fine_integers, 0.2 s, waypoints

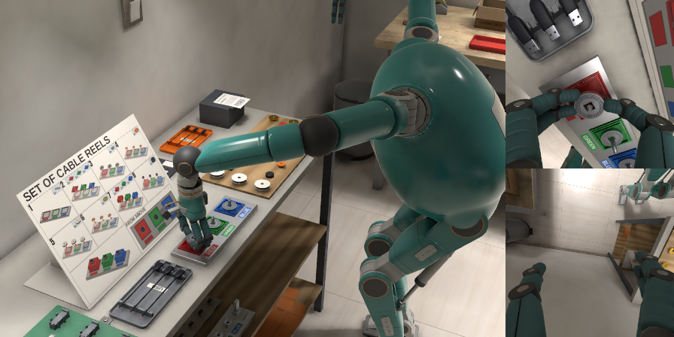R 334 -508 275, 0 0 -100, 0 100 0, 126, tips 0 -75 146, 12 74 147, -12 74 147. L 528 561 27, 0 -2 -100, 73 -68 1, 29, tips 0 24 129, 12 -20 130, -12 -23 131. Base. Camera 58 1808 1058, 21 -82 -53, -97 -25 0
33439,-50833,27475,10,31411,-10,12610,0,-7488,14559,1152,7362,14675,-1151,7362,14674,52803,56070,2670,28663,12502,-79,2904,0,2450,12921,1152,-1985,13009,-1151,-2342,13061,0,0,0

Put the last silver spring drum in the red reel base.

33438,-50839,27475,13,31412,-12,12610,0,-7487,14559,1152,7361,14675,-1151,7361,14675,52820,56071,1867,28653,12596,-41,2897,0,2558,12923,1151,-2084,13005,-1151,-2435,13033,7,-41,-1
